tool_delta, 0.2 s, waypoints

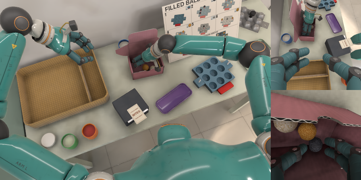R -7 849 518, -44 88 21, -82 -29 -49, 33, tips 0 -25 145, 12 24 146, -12 25 146. L -184 575 390, 55 82 14, 24 1 -97, 25, tips 0 22 145, 12 -20 146, -12 -20 146. Base. Camera 885, -4 92 40, 100 4 0

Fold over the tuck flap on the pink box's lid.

R496504477500500500501t500500500i500500500m500500500 L500500500500500500501t500500500i500500500m500500500
